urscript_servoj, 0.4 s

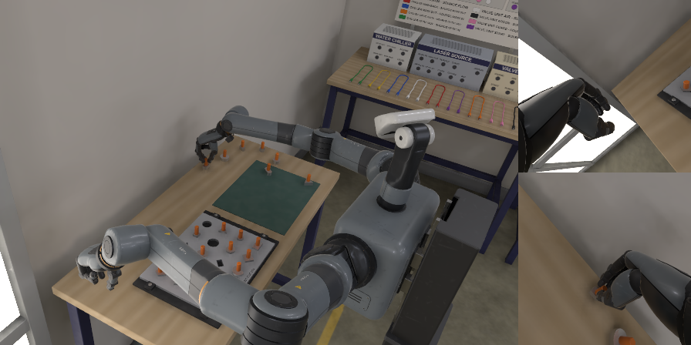R joints 71 36 -60 39 84 -50 -12, 799 -254 41, -1 -1 -100, 91 40 -1, 4, tips 16 35 123, 24 56 125, 6 55 124, -13 40 64. L joints 50 119 -57 120 94 -41 26, 522 456 187, 0 0 -100, -100 0 0, 23, tips 17 -27 124, 25 -66 125, 6 -66 124, -13 -40 66. Torso joints 634. Base. Camera -109 901 1043, 41 -71 -58, -82 -56 10
servoj([1.2434, 0.6336, -1.0516, 0.6834, 1.4745, -0.8709, -0.2087]) # right
rq_move(243) # right
set_thumb([0.016, 0.035, 0.123]) # right
set_index([0.024, 0.056, 0.125]) # right
set_middle([0.006, 0.055, 0.124]) # right
set_ring([-0.013, 0.040, 0.064]) # right
servoj([0.8757, 2.0763, -0.9903, 2.0939, 1.6477, -0.7140, 0.4454]) # left
rq_move(195) # left
set_thumb([0.017, -0.027, 0.124]) # left
set_index([0.025, -0.066, 0.125]) # left
set_middle([0.006, -0.066, 0.124]) # left
set_ring([-0.013, -0.040, 0.066]) # left
set_torso([0.634])
set_base([0.000, 0.000, 0.0000])

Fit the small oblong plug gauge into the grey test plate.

servoj([1.2728, 0.7676, -1.0849, 0.9075, 1.5029, -0.9294, -0.1264]) # right
rq_move(255) # right
set_thumb([0.018, 0.042, 0.121]) # right
set_index([0.024, 0.051, 0.123]) # right
set_middle([0.006, 0.052, 0.123]) # right
set_ring([-0.013, 0.040, 0.060]) # right
servoj([0.8753, 2.0786, -0.9911, 2.0960, 1.6478, -0.7118, 0.4457]) # left
set_ring([-0.013, -0.041, 0.066]) # left
set_base([0.000, 0.000, -0.0003])
